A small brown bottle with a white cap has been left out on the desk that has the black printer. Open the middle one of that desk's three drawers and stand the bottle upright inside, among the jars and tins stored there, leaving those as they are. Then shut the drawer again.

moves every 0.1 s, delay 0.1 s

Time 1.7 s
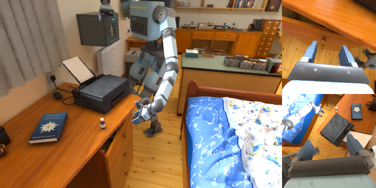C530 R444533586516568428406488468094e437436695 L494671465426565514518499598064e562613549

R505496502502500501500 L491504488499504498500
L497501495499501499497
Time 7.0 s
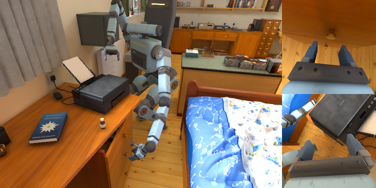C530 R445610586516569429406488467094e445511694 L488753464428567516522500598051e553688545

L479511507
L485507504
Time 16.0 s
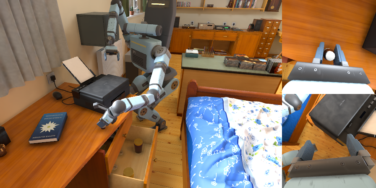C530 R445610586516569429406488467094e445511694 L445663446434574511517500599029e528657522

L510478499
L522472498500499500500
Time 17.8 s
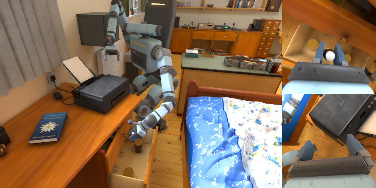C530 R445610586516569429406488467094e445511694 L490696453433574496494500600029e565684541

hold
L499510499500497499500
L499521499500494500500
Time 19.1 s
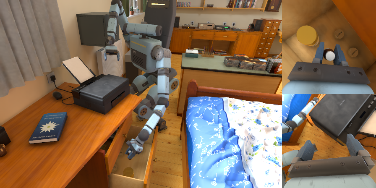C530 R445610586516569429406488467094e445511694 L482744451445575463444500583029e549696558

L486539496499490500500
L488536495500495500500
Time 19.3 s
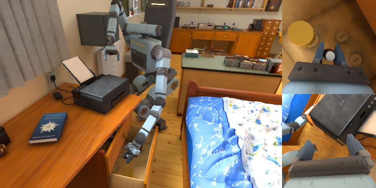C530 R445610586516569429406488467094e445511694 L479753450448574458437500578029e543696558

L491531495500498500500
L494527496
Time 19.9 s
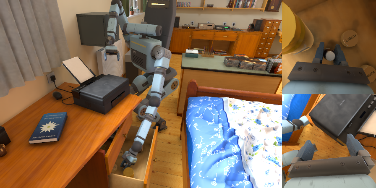C530 R445610586516569429406488468094e445511694 L476768448449574456435500576029e534690551

hold
L500502500500500500518
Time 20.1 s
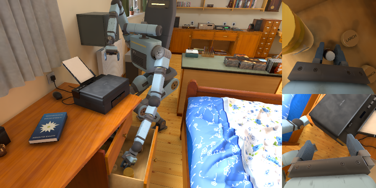C530 R445610586516569429406488467094e445511694 L476768448449574456435500576029e534690551

hold
hold
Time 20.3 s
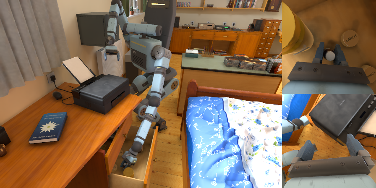C530 R445610586516569429406488467094e445511694 L476769448449574456435500576046e534690550

hold
L500497500
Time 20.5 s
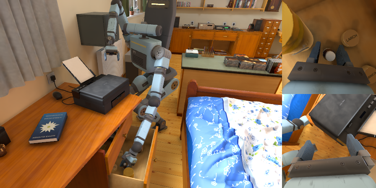C530 R445610586516569429406488467094e445511694 L476769448449574456435500576047e534690550

L502490501e510505505
L504480503
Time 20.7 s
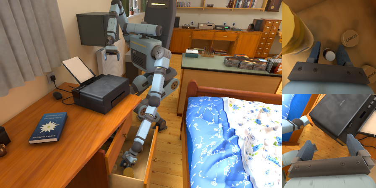C530 R445610586516569429406488467094e445511694 L476768448449574456435500576047e536691552

L506470505
L508463505
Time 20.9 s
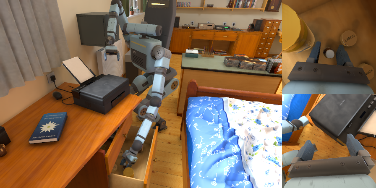C530 R445610586516569429406488467094e445511694 L477762449450574456435500576047e540694555

L512458498500503500500
L515456491499507501500
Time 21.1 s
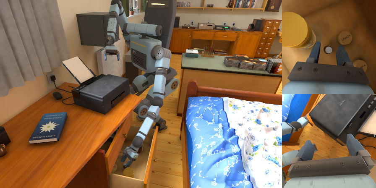C530 R445610586516569429406488467094e445511694 L479754449449574456435500576047e545696558

L517456486499508502500e524494487
L519457484499509502500
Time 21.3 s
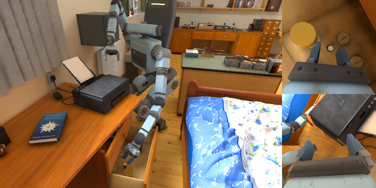C530 R445610586516569429406488467094e445511694 L482744447446574459439501580047e550695555

L523458483499509502500
L528461483499509502500
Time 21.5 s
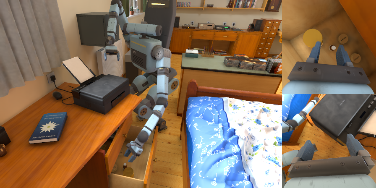C530 R445610586516569429406488467094e445511694 L487734443443572462445500583047e555692552

L532466483499509502500
L536471483499508502500
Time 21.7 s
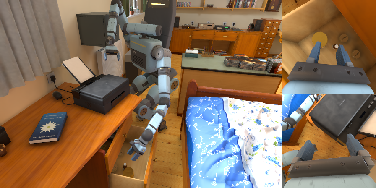C530 R445610586516569429406488467094e445511694 L494726440439571465451500587047e560690548

L537477485499506502500
L534482487499505502500
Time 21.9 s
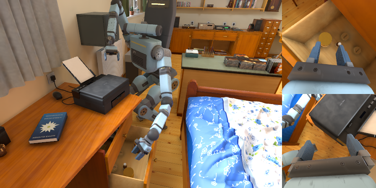C530 R445610586516569429406488467094e445511694 L502720436436570468456500590047e564687545

L526488491500504502500
L517492494500503501500
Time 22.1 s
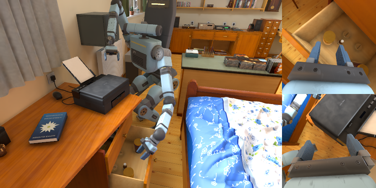C530 R445610586516569429406488467094e445511694 L509716434434569470459500591047e567685544

L509496496
hold
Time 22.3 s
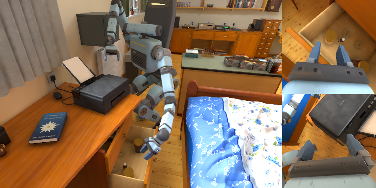C530 R445610586516569429406488467094e445511694 L512715433433568471461500592047e568684543

hold
hold
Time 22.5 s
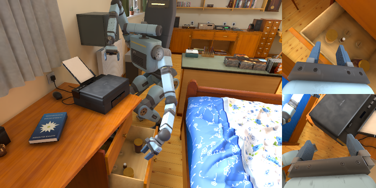C530 R445610586516569429406488467094e445511694 L512715432433569471461500592047e568684543

L500500500
L502500500500500500493
L511500497
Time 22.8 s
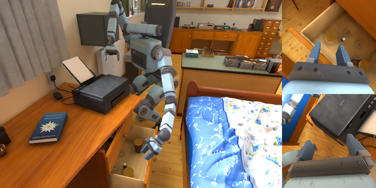C530 R445610586516569429406488467094e445511694 L512715432433569471461500592044e568684543

L522502494500501500482
L534505491
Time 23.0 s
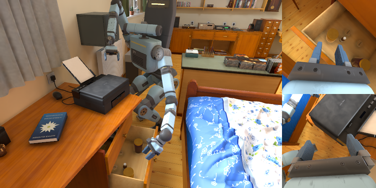C530 R445610586516569429406488467094e445511694 L517715431433569472461500592026e570683542

L541510489500501500484
L537523492500501500500
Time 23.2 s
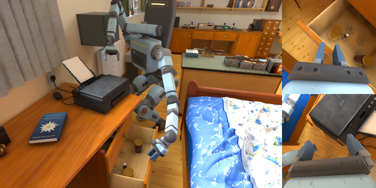C530 R445610586516569429406488468094e445511694 L526717429433568472462500593009e573682541

L528536496500502500491
L512543501500502500500
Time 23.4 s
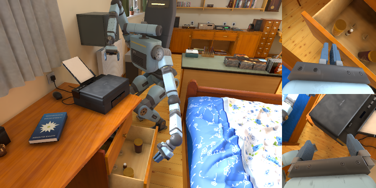C530 R445610586516569429406488468094e445511694 L533725428432568474464500593000e573680539

L498540505
L486525507500501499500
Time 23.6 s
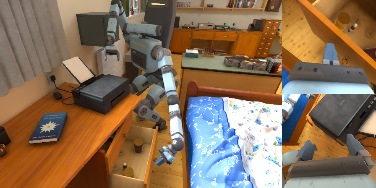C530 R445610586516569429406488467094e445511694 L532734429432568474464500593000e570680539

L478509506
L472501506
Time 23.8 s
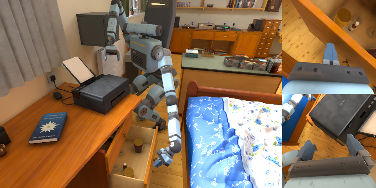C530 R445610586516569429406488467094e445511694 L528736430432569475465500594000e568681539

L468500508500500500500
L456501510
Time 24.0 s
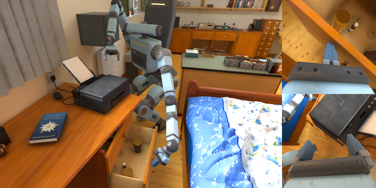C530 R446610586516569429406488467094e445511694 L523736431432569474464500593000e566683541

L451501512
L448501512
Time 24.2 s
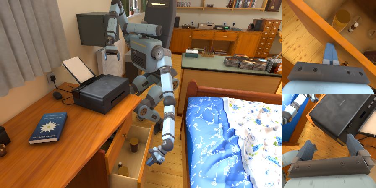C530 R445610586516569429406488468094e445511694 L514736434433569474464500593000e562685542

L449501512
L449501512
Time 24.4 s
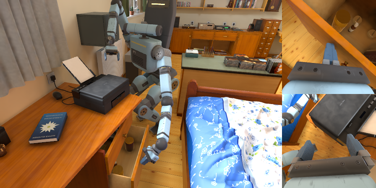C530 R445610586516569429406488467094e445511694 L504736436433569474464500593000e558686543

L449501512
L449501512e478502503
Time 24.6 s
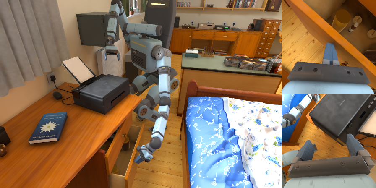C530 R445610586516569429406488468094e445511694 L495736438433569474464500593000e554687544

L450501512
L458501510
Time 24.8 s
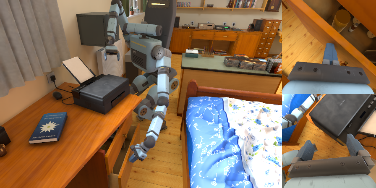C530 R445610586516569429406488468094e445511694 L486736440433569474464501593000e550687545

L465501509
L473501507
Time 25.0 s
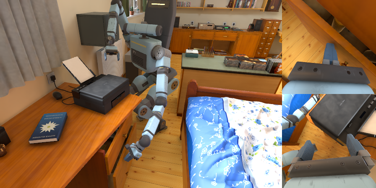C530 R445610586516569429406488467094e445511694 L479736441433569474464501593000e546688545

L478501506
L480501505
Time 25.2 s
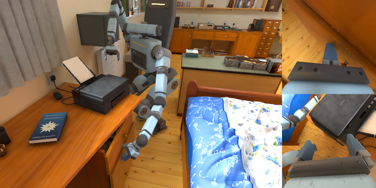C530 R445610586516569429406488467094e445511694 L476736442432569474464500593000e544687545

L481501505
L485501504
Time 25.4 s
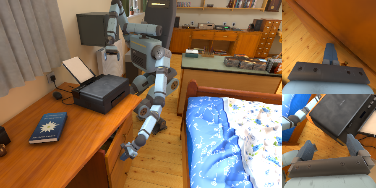C530 R445610586516569429406488467094e445511694 L473736442433569474464501593000e543687545

hold
hold
hold
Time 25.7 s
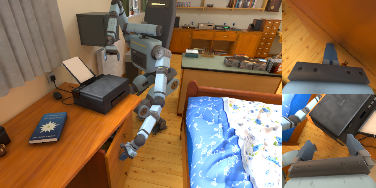C530 R445610586516569429406488467094e445511694 L473736442433569474464501593000e543687545

L498498501
L507495499500501501511
L521489496
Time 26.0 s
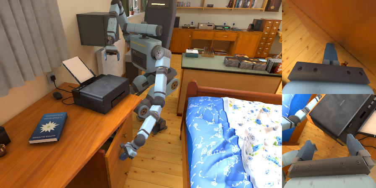C530 R445610586516569430406488467094e445511694 L474736442432569474465500594000e544688546

L532485492500500500540
L537483491500500500540
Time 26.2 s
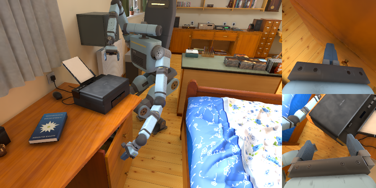C530 R445610586516569429406488467094e445511694 L479733441432569474465500594016e549688545

L538480491500501500540
L534480493500501500534
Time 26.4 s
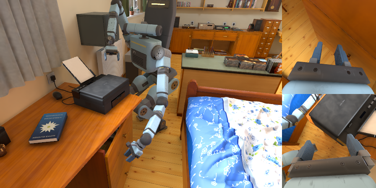C530 R445610586516569429406488467094e445511694 L488729439432568474465500594056e554688545

L529483493500500500528
L521488495
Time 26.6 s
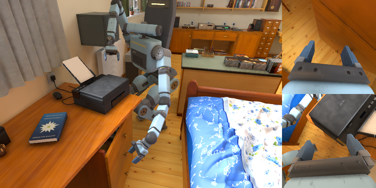C530 R445610586516569429406488467094e445511694 L495725438432568474465501594090e558687545

L514491496
L506495498
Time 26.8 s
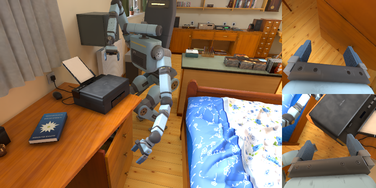C530 R445610586516569429406488467094e445511694 L499722437432569474465500594094e560687544

L502499500
hold
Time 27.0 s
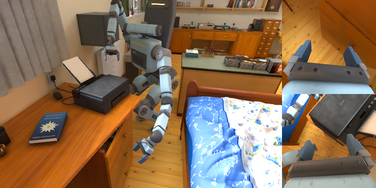C530 R445610586516569429406488467094e445511694 L500721437432568474465500594094e561687544

L500501500
hold
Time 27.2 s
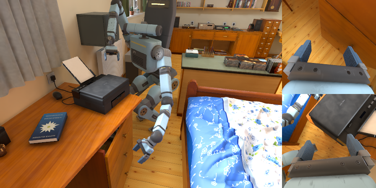C530 R445610586516569429406488467094e445511694 L500722437432569474465500594094e561687544

hold
hold
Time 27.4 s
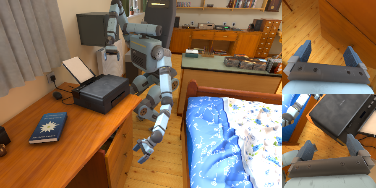C530 R445610586516569429406488467094e445511694 L500722437432569474465500594094e561687544

hold
hold
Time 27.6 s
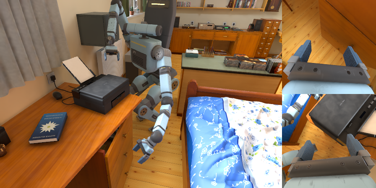C530 R445610586516569429406488467094e445511694 L500722437432569474465500594094e561687544

hold
hold
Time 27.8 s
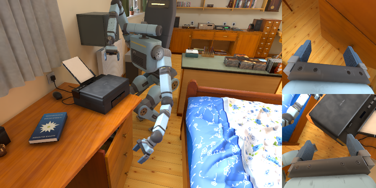C530 R445610586516569429406488467094e445511694 L500722437432569474465500594094e561687544

hold
hold
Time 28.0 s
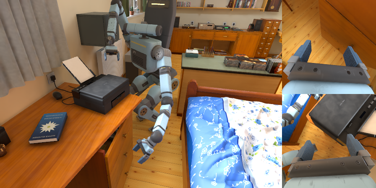C530 R445610586516569429406488467094e445511694 L500722437432569474465500594094e561687544

done
